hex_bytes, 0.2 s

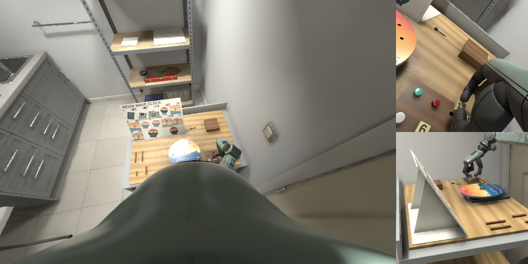R 155 908 412, 0 100 0, -13 0 99, 6, tips 23 38 129, 24 71 131, 8 53 76, -14 51 68. Base. Camera 968, 0 85 53, 100 0 0

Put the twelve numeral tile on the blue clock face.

94A886726800800800FFF800800800800800800800800800800800800800800800
